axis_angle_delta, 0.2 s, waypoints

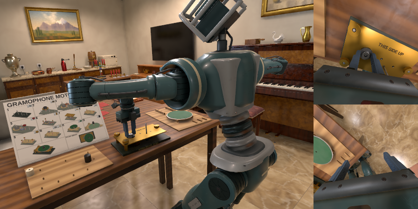R 267 -371 975, 0 0 -100, -58 -82 0, 101. L 359 258 870, 0 0 -100, 9 -100 0, 31. Base. Camera -441 705 1272, 76 -59 -28, -63 -78 -6

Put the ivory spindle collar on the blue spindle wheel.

left position: 0.0 0.0 0.5
base: 0.0 0.0 0.0
